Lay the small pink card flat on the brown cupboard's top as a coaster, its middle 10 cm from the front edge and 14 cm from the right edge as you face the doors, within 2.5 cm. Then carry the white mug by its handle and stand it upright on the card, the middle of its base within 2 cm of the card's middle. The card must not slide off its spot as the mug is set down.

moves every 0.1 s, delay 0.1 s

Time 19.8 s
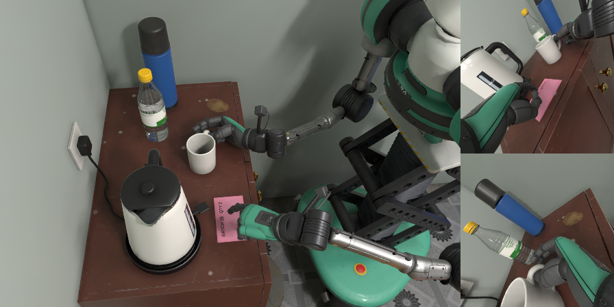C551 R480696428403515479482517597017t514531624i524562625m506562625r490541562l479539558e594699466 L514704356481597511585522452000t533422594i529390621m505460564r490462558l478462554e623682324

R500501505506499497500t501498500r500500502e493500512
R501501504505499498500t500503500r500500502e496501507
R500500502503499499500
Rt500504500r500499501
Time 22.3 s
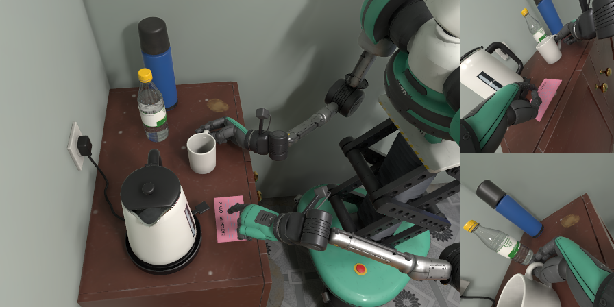C551 R482696427403514481484520597000t515541625i524551626m506551626r490540566l478539559e591699468 L514704356481597511585522452000t533422594i529390621m505460564r490462558l478462554e623682324

R500498498493500504500t503525488i496487494m499489493r500500497
R500498497495500503500t502518493i497491497m499492496r500500497l501501497e505500493
R500498498496500502500t503520491i497490496m499491495r500500497e513500485
R501499499496500501500t502512495i498492497m500494497r500500497l501500498e516500483
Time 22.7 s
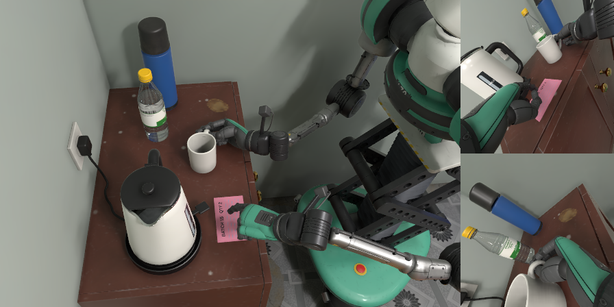C551 R482695426402507480483528594000t514545623i523550626m505550624r490540563l479540557e594699465 L514704356481597511585522452000t533422594i529390621m505460564r490462558l478462554e623682324

Ri498493497r500500497l500500498e513500486
Rr500500497l500500498
R500499500l500500498
Rr500501497l500501498
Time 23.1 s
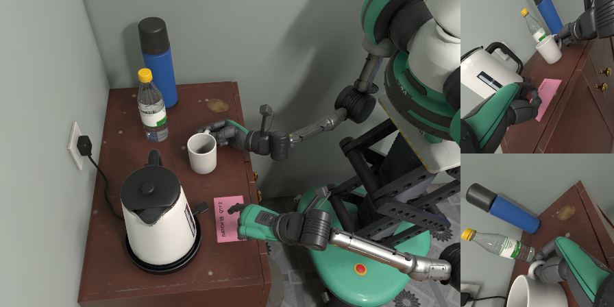C551 R482695426402506480483531594000t514544623i523550625m505550624r490540559l479540554e597699462 L514704356481597511585522452000t533422594i529390621m505460564r490462558l478462554e623682324

Rl500501498
hold
R500500500r500501499l500501499
R500501500l500501499e502499497
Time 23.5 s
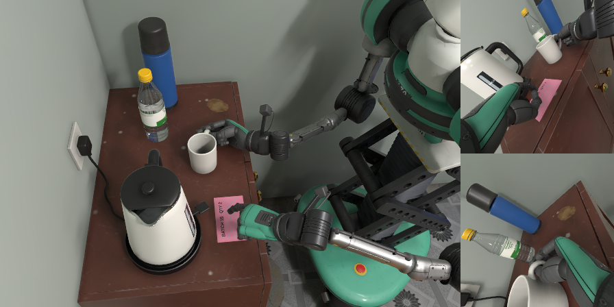C551 R482695426402506480483531594000t514544623i523550625m505550624r490541557l478541552e597699462 L514704356481597511585523452000t533422594i529390621m505460564r490462558l478462554e623682324

Rr499501499e503499496
Rr499501499
Rr500502499
hold
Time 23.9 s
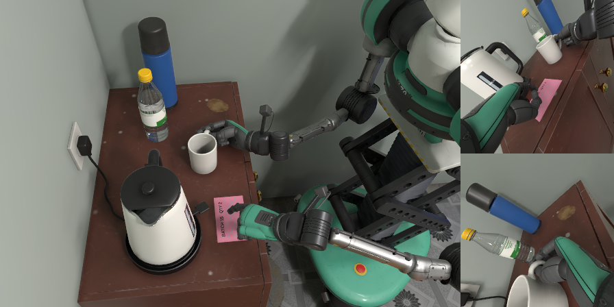C551 R482695426402506480483531594000t514544623i523550625m505550624r490542556l478542551e598699461 L514704356481597511585522452000t533422594i529390621m505460564r490462558l478462554e623682324

Rr500501500
hold
hold
R500498500
hold
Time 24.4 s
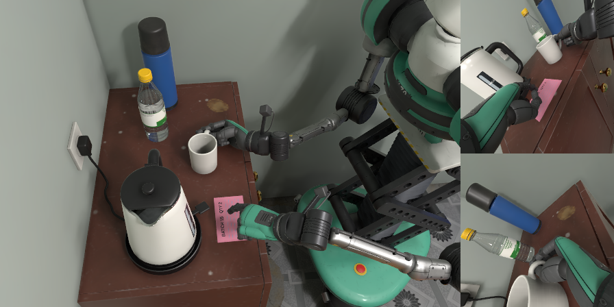C551 R482695426402506480483531594000t514544623i523550625m505550624r490543556l478542551e598699461 L514704356481597511585522452000t533422594i529390621m505460564r490462558l478462554e623682324

hold
hold
R500496499e497500501
R500493497e494500503
R500492497e492500504
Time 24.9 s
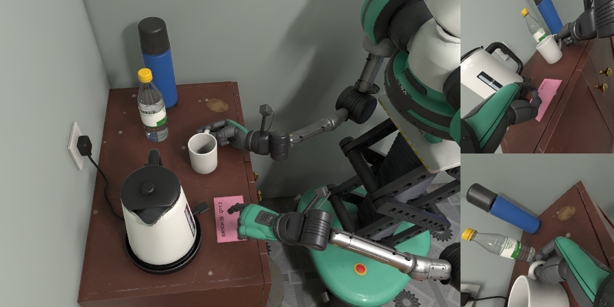C551 R482694425402506480483531594000t514544623i523550625m505550624r490543556l478542551e597699461 L514704356481597511585522452000t533422594i529390621m505460564r490462558l478462554e623682324

R500491498e492499504
R500490499t503516493i498491496m500493496e493499503
R500488499t503519492i497490496m500491496e492499504
R500484499t504522490i497489495m500490495e489499506
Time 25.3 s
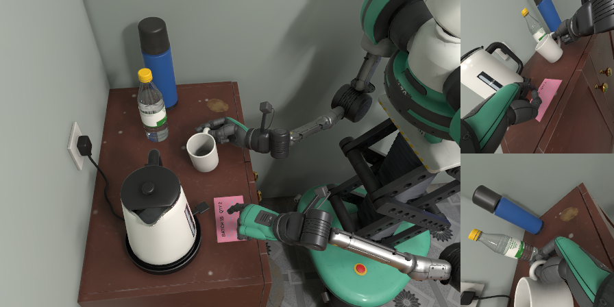C551 R482690424402506480483531594000t514544623i524549625m506550624r490543556l478542551e594698463 L514704356481597511585522452000t533422594i529390621m505460564r490462558l478462554e623682324

R500480501t504524488i496487494m499488493e487499508
R500480501499500500500t504527486i496486493m498487492e485498509
R500483501t504528485i495486493m497486492e485497509
R500489500t505528485i496485493e491498506
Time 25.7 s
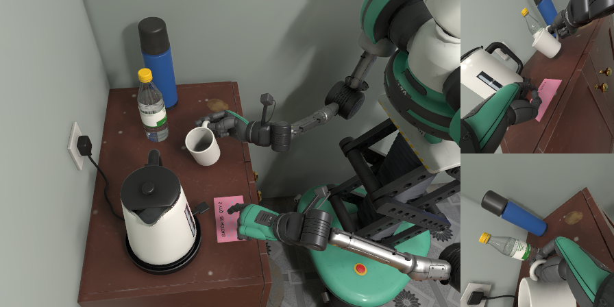C551 R482683424402506480483531594000t514545623i523549625m506550624r490543556l478542551e587698467 L514704356481597511585522452000t533422594i529390621m505460564r490462558l478462554e623682324

Ri495486493
Ri494488494
hold
R501498501i496486493
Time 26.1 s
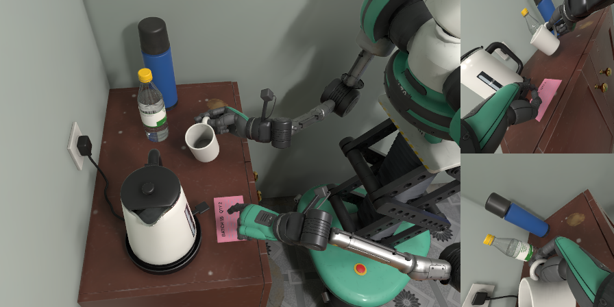C551 R481681425402506480483531593000t513546623i520550625m507550625r490543556l478542551e587697467 L514704356481597511585522452000t533422594i529390621m505460564r490462558l478462554e623682324

R501493506499501501500i500483492
R500486513498501502500
R500477522496502502500i495486493m498486491
R500471529495502502500i494488494
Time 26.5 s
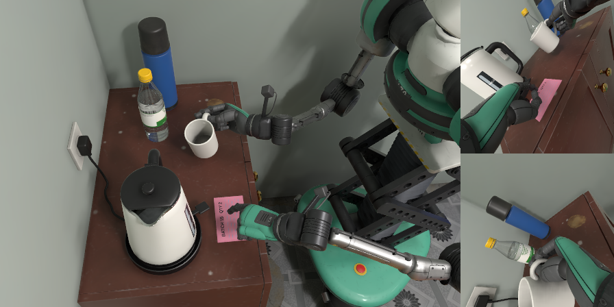C551 R481677428402504481483533593000t515547622i525548624m507550625r490543556l478542551e587698469 L514704356481597511585522452000t533422594i529390621m505460564r490462558l478462554e623682324

R500467533494503503500
R500465535494503503500e496500511
R500465535494503503500e493499510
R499464534494503503500e493498507
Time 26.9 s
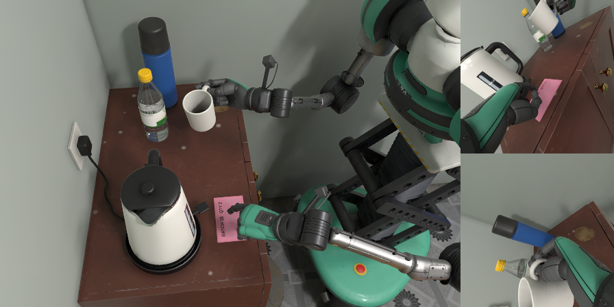C551 R481663443401499485486539591000t515548622i526547624m507550625r490543556l478542551e586698474 L514704356481597511585523452000t533422594i529390621m505460564r490462558l478462554e623682324

R499464534495503503500e490497507
R500464535495503504500e483494517 L500501500
R500465535494503504500e482493517 L501507500
R500465535494504503500e480490518 L501512500499501500500
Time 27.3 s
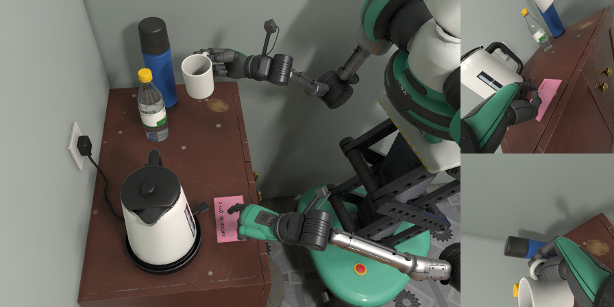C551 R481648458401493489487546588000t515548622i526547624m507550625r490543556l478542551e580696479 L514704356481597511585523452000t533422594i529390621m505460564r490462558l478462554e623682324

R500466533494503503500e479489518 L501514500
R500468530495503503500e482490513 L501513500
R500475524496502502500 L501510500500500501500
R500481516497502502500 L501506500
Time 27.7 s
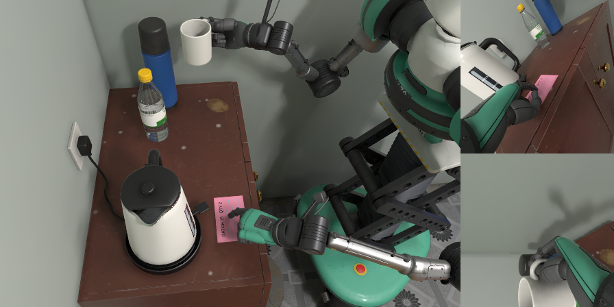C551 R481634472401488494489552585000t515548622i526547624m506550625r490543556l478542551e572692485 L514710356481598511585522451000t533422594i529390621m505460564r490462558l478462554e625683325

R500490508498501501500 L501503500
hold
hold
Li500502501
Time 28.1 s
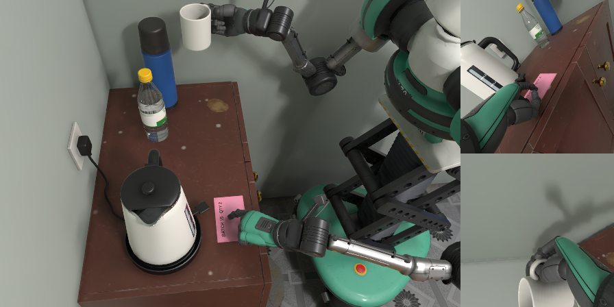C551 R481630475401487495489554584000t515548622i526547624m506550625r490543556l478542551e571691484 L514711356479597511584523452000t533422594i529389621m505460564r490462558l478462554e625683325

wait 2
L500501504i500502501
L498501510i500503501
L496500519
L495501527
